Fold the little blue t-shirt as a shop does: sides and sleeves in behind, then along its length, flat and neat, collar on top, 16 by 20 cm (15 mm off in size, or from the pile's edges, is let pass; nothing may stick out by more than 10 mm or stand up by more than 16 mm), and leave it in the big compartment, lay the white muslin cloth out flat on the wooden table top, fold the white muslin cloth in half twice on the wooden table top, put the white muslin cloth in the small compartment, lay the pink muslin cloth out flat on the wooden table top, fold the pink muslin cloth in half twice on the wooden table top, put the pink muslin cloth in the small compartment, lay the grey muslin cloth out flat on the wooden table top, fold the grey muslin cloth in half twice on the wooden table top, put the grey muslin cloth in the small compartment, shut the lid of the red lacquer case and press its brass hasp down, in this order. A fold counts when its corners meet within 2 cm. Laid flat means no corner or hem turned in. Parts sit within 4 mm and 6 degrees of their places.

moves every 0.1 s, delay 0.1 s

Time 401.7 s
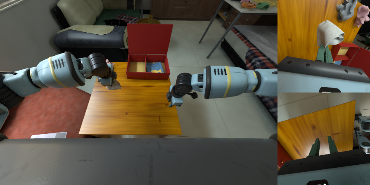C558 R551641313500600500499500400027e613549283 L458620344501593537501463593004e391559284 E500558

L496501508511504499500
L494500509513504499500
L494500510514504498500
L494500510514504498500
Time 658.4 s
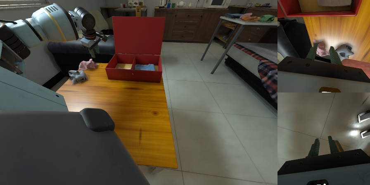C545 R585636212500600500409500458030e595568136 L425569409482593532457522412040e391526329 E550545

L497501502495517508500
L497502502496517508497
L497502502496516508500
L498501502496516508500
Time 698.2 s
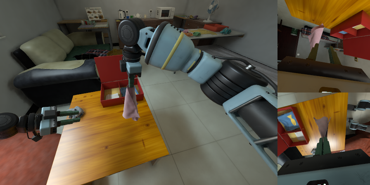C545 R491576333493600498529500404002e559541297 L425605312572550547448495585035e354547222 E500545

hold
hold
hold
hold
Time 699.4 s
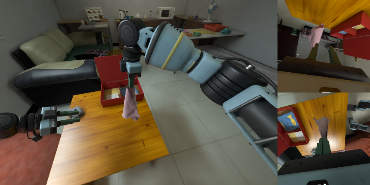C545 R491576333493600498529500404002e559541297 L425605312572550547448495585035e354547222 E500545

hold
hold
hold
hold
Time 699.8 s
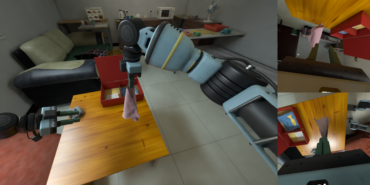C545 R491576333493600498529500404002e559541297 L425605312572550547448495585035e354547222 E500545

hold
hold
hold
hold
hold
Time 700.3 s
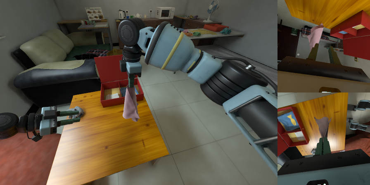C545 R491576333493600498529500404002e559541297 L425605312572550547448495585035e354547222 E500545

hold
hold
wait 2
R501500500
R503500500 B500500503
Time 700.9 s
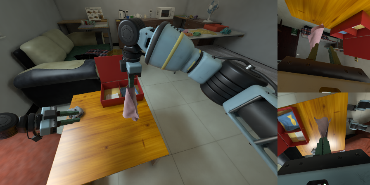C545 R491576333493600498529500404002e560541297 L425605312572550547448495585035e354547222 E500545

R506500501500501500500 B500500506
R509500501500502500500 B500500509
R512500501500503500500 B499500511
R514500501500503500500 B499500514
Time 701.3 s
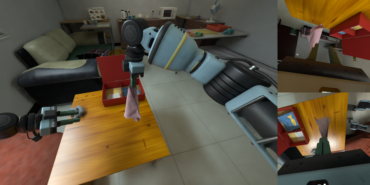C545 R495576334493600498526500404002e563542297 L425605312572550547448495585035e354547222 E500545

R516499501500503500500 B500500516
R518499500500503499500 B500500518
R520500501500504499500 B499500519
R521500500500504500500 B499500521
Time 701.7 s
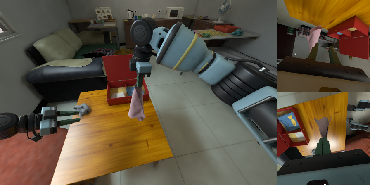C545 R503576334494600499521500402002e570543297 L425605312573550547448495585035e354547222 E500545

R521500499500505500500 B499500522
R521500500500505500500 B499500522
R522500500500504500500e521501496 B499500523
R522500499499504500500e520499496 B499500523
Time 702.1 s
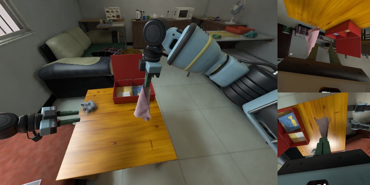C545 R512576334493600500514501401002e579544296 L425605312573550547448495585035e354547222 E500545

R521500498499504500500 B500500521
R520500498500504500500 B500500520
R519500498500504500500 B499500519
R517500498500504500500 B499499518
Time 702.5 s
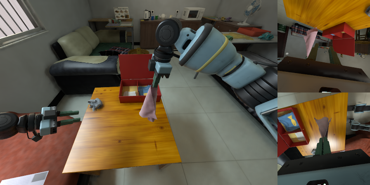C545 R521576333493600499508500400002e587545294 L425605312573550547448495585035e354547222 E500545

R515500498500503500500 B499499515
R513500498500502500500 B500500513
R509500499500502500500 B500500510
R506500499 B500500507
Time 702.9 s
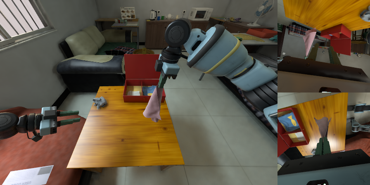C545 R527576332493600500504500400002e592545292 L425605312573550547448495585035e354547222 E500545

R504500499 B500500504
hold
hold
hold
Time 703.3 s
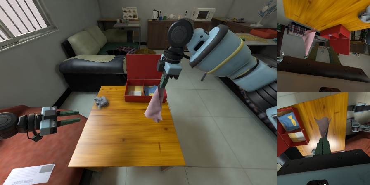C545 R528576332493600500504500400002e593546292 L425605312572550547448495585035e354547222 E500545

hold
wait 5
L499500500
L497502499500499500500
L494504499500498501500
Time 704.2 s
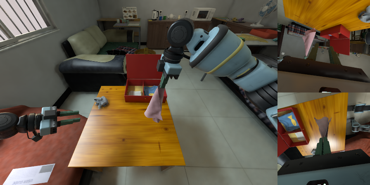C545 R528576332493600500504500400002e593546292 L424605312572550548448495585035e353547222 E500545

L492505498499497502500
L490507498499496502500
L488509497499496502500
L487511496499495502500e501508487
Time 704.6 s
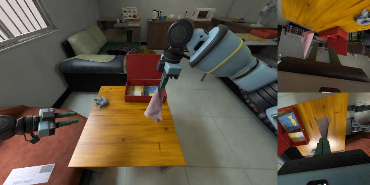C545 R528576332493600500504500400002e593546292 L421608311569552551443495582035e353549218 E500545

L487513496499494501500e502513485
L488514496499493501500e501514484
L489515496499493501500e502515485
L492517495499494500500e503519485
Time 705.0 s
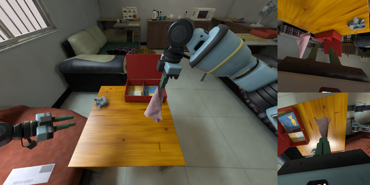C545 R528576332493600500504500400002e593546292 L415614309563554556436495577035e354555211 E500545

L496517497500494499500e504522486
L502518497500494499500e506525489
L508518498500494498500e507526492
L513517500500495496500e508528494
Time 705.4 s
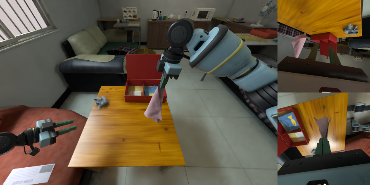C545 R528576332493600500504500400002e593546292 L414621308558554561429496571035e356566207 E500545

L519516503500497496500e509530498
L526514504501498495500e511531502
L532510506502499495500e513532505
L538507507503500495500e514532509
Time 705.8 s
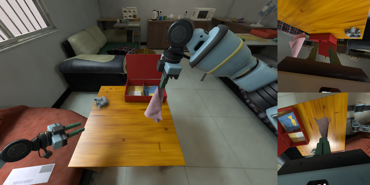C545 R528576332493600500504500400002e593546292 L424628309559549564426501567035e361580207 E500545

L542504507503501494500e515530513
L545500507504502494500e515527516
L547496508504504494500e516525519
L548493507504505494500e516522521
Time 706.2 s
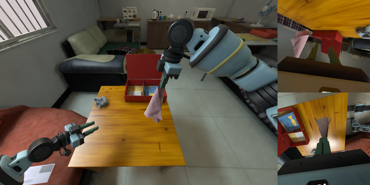C545 R528576332493600500504500400002e593545292 L443629312564540565428503569035e368592214 E500545

L548490505505505495500e515519522
L547488503505505496500e515516522
L543487502505506496500e514513522
L539487501505506496500e513510521
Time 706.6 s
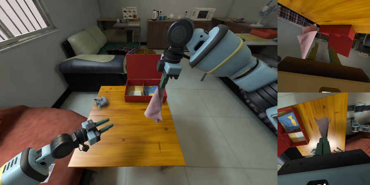C545 R528576332493600500504500400002e593546292 L464625314572531562434503575035e375600224 E500545

L535488499504505497500e511508519
L531488498504505497500e510506517
L525490498503504498500e508505514
L519492498503503499500e506503512
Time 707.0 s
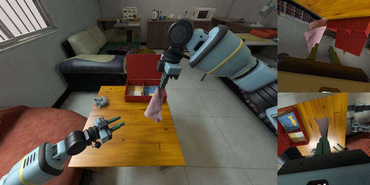C545 R528576332493600500504500400002e593546292 L479620314578523558440501580035e380603231 E500545

L513494498502503499500
L507497499
hold
hold
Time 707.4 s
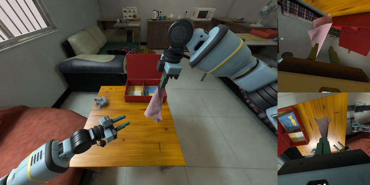C545 R528576332493600500504500400002e593546292 L484618314580521556442500582035e381604233 E500545

hold
R500500500500502500500 L501500500
R500500500500506500500e501494500 L502500501
R500500501500509500500e503488499 L502501501
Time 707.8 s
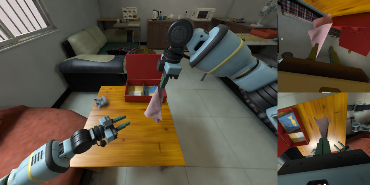C545 R528576332493600500499500400002e593545292 L485618314580521556442500582035e381604233 E500545

R499500501500512500500e504486498 L503501502
R499500501500514500500e503486498 L503501502
R499500501500515500500 L503501503
R499500501500515500500 L503501503
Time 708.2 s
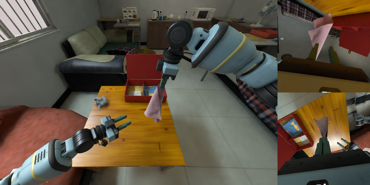C545 R527577333493600502479501402002e594540291 L486619315580521556442500582035e383605235 E500545

R500501501499515500500 L504501502
R500500501500515500500 L504500502
R499500501500515500500 L503500503
R499500501500515500500 L503501503
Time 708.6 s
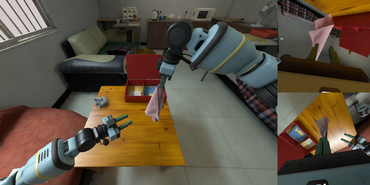C545 R527577333494600504457501410002e594540291 L487619316580521556442500582035e384606236 E500545

R499500501500515500500 L503501502
R500500501500515500500 L504501502
R500500501499515500500 L504501503
R500500501499515500500e500497500 L503501502
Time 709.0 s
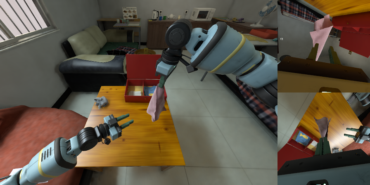C545 R527577334495600505438500422002e593540292 L489619317580521556442500582035e386607237 E500545

R500500501500514500500 L503501502
R500500501500515500500 L503501502
R500499501500515500500 L503500503
R500500501500515500500 L504501503
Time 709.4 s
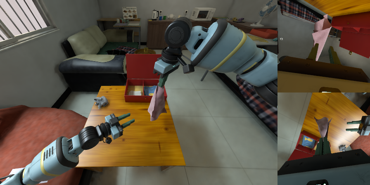C545 R527576334496600506422500438002e593538291 L490619318580521556442500582035e387608237 E500545

R500500501500515500500 L504501502
R500500501500515500500 L503501502
R500500501500515500500 L503501502
R500500501500515500500 L504501503
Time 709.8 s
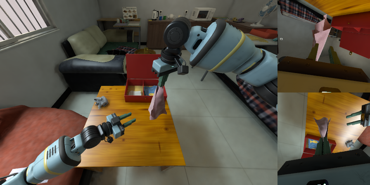C545 R527576334497600507409501458002e593538292 L492619319580521556442500582035e389609238 E500545

R500500501500515500500 L504501502
R500500501500515500500 L503501502
R500500501499514500500e497496501 L503501502
R500500502499515500500 L503501503
